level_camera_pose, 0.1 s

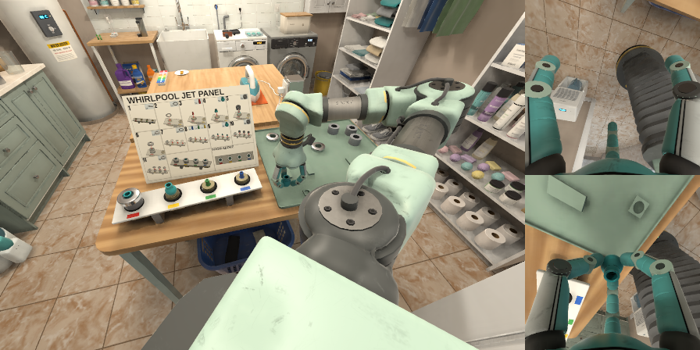R 76 474 447, 0 100 0, 19 0 -98, 27, tips 0 -22 146, 19 10 146, -19 11 146. L -441 295 76, 0 100 0, 51 0 86, 142, tips 0 82 147, 71 -41 147, -71 -41 147. Base. Head -59 45. Camera 557, 0 71 71, 100 0 0
R519619362500600500519500402027t500500500i500500500m500500500 L390574269500600500551500586142t500500500i500500500m500500500 B500500500 E500500

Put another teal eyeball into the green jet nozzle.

R506608361500600500519500402013t500508497i488493494m512493494
